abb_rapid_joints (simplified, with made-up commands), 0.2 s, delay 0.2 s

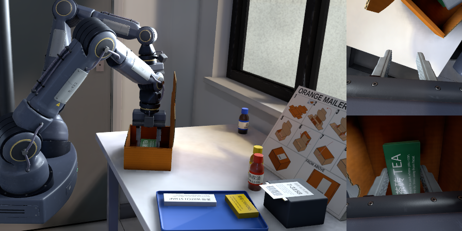R joints -31 45 10 90 -26 61 -32, 421 58 843, 0 0 -100, 100 -5 0, 54. L joints 12 8 18 98 -19 73 -48, 424 251 973, 8 -8 -99, -84 -54 -3, 44. Torso joints 399. Base. Camera 389 -1244 1328, 8 96 -28, 100 -7 5
T_ROB_R: MoveAbsJ [-31.4,44.8,10.1,90.4,-25.9,61.3,-32.1], v10, fine, tool0;
T_ROB_R: g_MoveTo 54.5;
T_ROB_L: MoveAbsJ [12.0,7.8,17.6,97.6,-19.4,72.6,-47.5], v10, fine, tool0;
T_ROB_L: g_MoveTo 44.4;
Set_torso [398.8];
Set_base [0.0,0.0,0.0];

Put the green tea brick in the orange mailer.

T_ROB_R: MoveAbsJ [-30.7,46.8,9.4,92.3,-27.0,57.0,-31.5], v40, fine, tool0;
T_ROB_R: g_MoveTo 64.5;
Set_base [0.0,-0.2,0.0];
